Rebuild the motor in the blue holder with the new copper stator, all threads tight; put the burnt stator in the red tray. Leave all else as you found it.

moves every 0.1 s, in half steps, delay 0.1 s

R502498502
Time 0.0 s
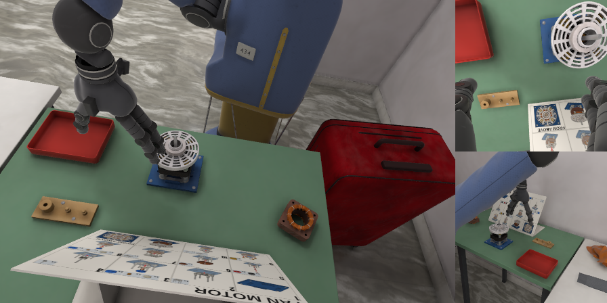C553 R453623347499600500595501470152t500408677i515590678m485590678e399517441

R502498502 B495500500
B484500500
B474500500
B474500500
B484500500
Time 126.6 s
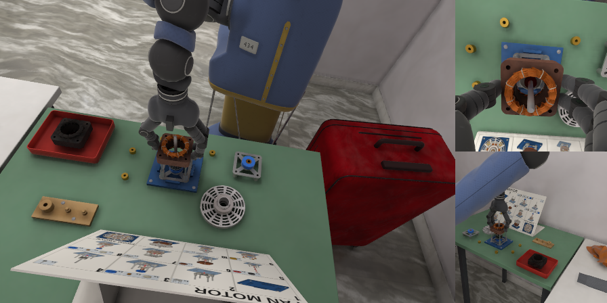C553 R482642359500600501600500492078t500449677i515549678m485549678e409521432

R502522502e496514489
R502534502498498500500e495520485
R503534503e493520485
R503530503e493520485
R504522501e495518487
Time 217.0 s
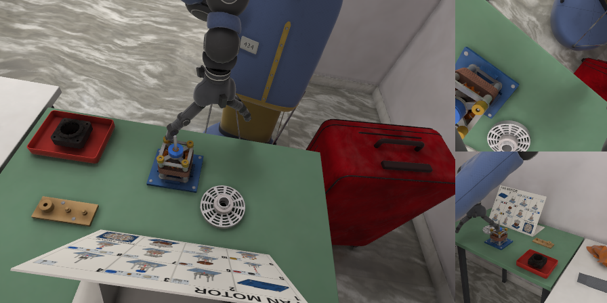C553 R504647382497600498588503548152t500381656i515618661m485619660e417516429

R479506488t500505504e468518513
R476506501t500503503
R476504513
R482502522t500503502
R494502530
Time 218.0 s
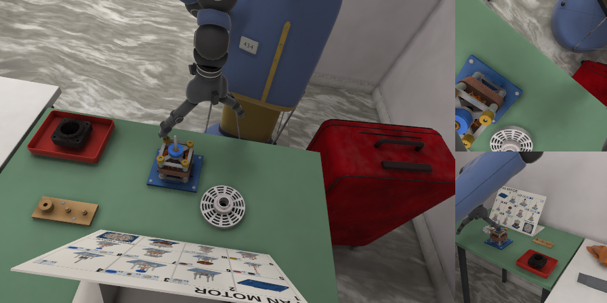C553 R500648385498600499587502548152t500379655i515618661m485619660e413517433

R522504481t500507506
R511504475t500508506
R497504476
R487504478
R479506490
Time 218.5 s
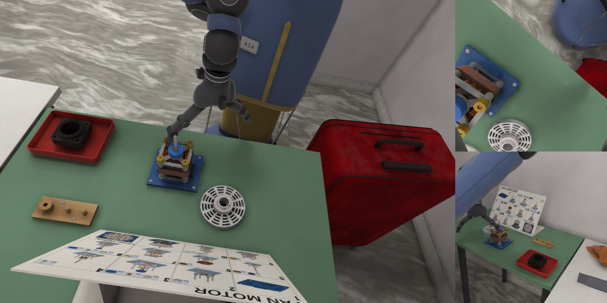C553 R503647380497600498588503548152t500382657i515618661m485619660e417516429

R476506501
R476504513t500503503
R482504522t500502502
R494504530e472512520
R507502531
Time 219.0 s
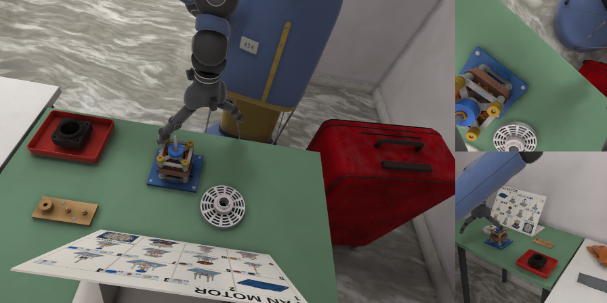C553 R498648380498600499586502550152t500381657i515618661m485619660e412518432

R520500524
R528502515
R531502502t500507505
R530504489
R522504479t500507505
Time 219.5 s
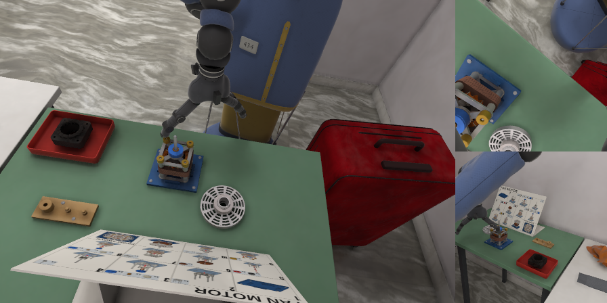C553 R501648385498600498588503548152t500380656i515618661m485619660e414516432

R511504475
R499504476e485516495
R488504480t500506505e476518503
R479504488e466522511
R477506499e461524517
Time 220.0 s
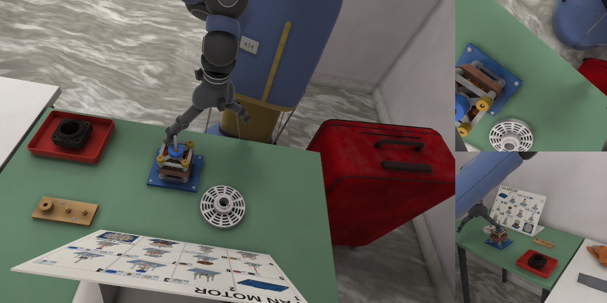C553 R502647379497600499587503548152t500383658i515618661m485619660e417516429

R484504503t500503503
hold
R501502504t500503502
hold
R499502506
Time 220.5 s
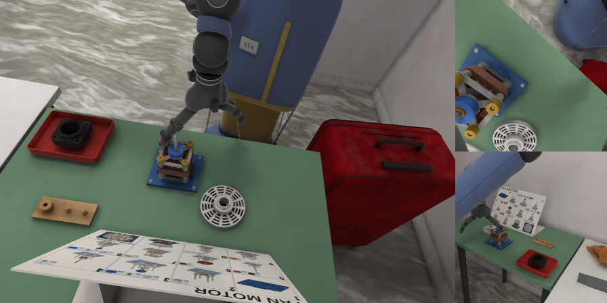C553 R499648379498600499587502550152t500382658i515618661m485619660e414517431

R494502511t500503502
R490502521
R496502528
R504502530
R518502525
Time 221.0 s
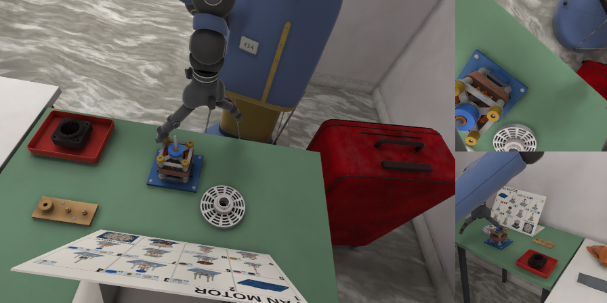C553 R497648382499600499587502550152t500380655i515618661m485619660e411518433

R528502516
R533502503t500507505e511500483
R530502489
R522502479t500507506
R511504473t500507506
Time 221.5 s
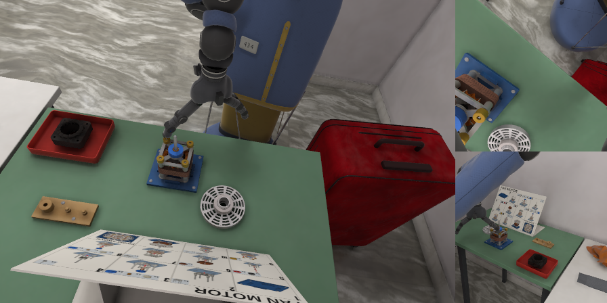C553 R503648385498600498588503548152t500380655i515618661m485619660e416515431

R497504476
R488504480
R479506490
R475506499
R476504513t500503502e460518525
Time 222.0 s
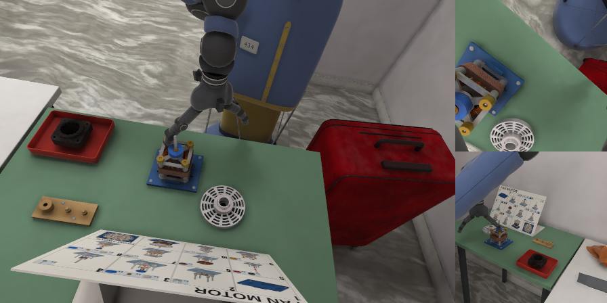C553 R501648379497600499587503549152t500383658i515618661m485619660e416517429

R483504524e463514526
R494502530t500503502
R506502529
R519502522
R528502515
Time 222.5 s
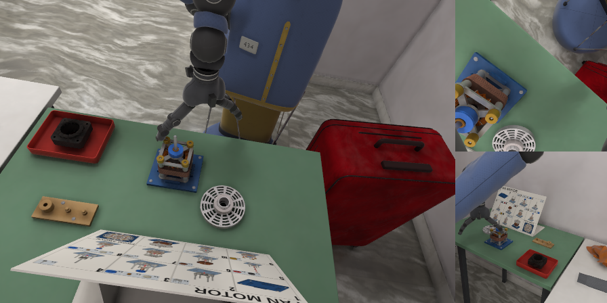C553 R498648384498600499587502550152t500380655i515618661m485619660e412517434

R531502502t500507505
R528502490
R521504481t500507506
R510504478t500507506
R497504478e485516497
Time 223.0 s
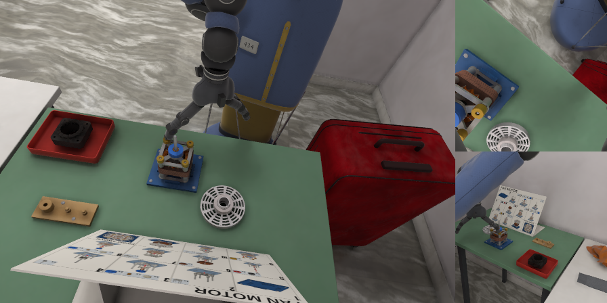C553 R503648383497600499588503548152t500380655i515618661m485619660e416516430

R488504480t500507505e477518505
R481506488e468522511
R477506499e460524515
R484504503t500504503e466520513
hold
